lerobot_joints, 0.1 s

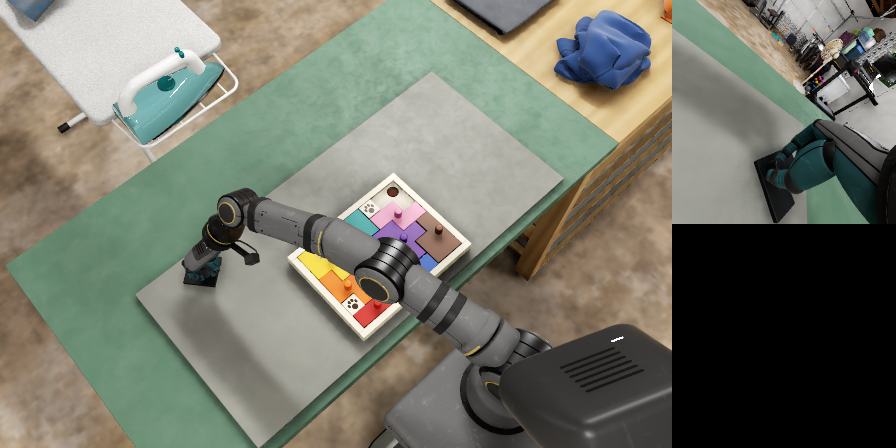R joints -12 69 10 40 27 53 -69, 624 255 35, 0 0 -100, 34 94 0, 4, tips 13 26 104, 14 49 105, 5 37 59. Torso joints 564. Base. Camera 4 401 1323, 36 -29 -89, -67 -75 -3
{"j1.pos": -12.1, "j2.pos": 68.8, "j3.pos": 9.6, "j4.pos": 40.0, "j5.pos": 26.8, "j6.pos": 52.6, "j7.pos": -68.9, "grip.pos": 5, "thumb_x.pos": 12.9, "thumb_y.pos": 26.1, "thumb_z.pos": 104.2, "index_x.pos": 13.6, "index_y.pos": 49.4, "index_z.pos": 104.9, "middle_x.pos": 4.9, "middle_y.pos": 36.6, "middle_z.pos": 59.2, "t1.pos": 564.3, "forward.pos": 0.0, "left.pos": 0.0, "turn_left.pos": 0.0}

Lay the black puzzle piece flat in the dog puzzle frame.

{"j1.pos": -11.5, "j2.pos": 66.1, "j3.pos": 9.7, "j4.pos": 42.3, "j5.pos": 26.8, "j6.pos": 53.1, "j7.pos": -68.9, "grip.pos": 0, "thumb_x.pos": 14.1, "thumb_y.pos": 37.7, "thumb_z.pos": 100.9, "index_x.pos": 15.2, "index_y.pos": 38.8, "index_z.pos": 101.0, "middle_x.pos": 5.4, "middle_y.pos": 36.6, "middle_z.pos": 56.5, "t1.pos": 564.4, "forward.pos": 0.0, "left.pos": 0.2, "turn_left.pos": 0.0}
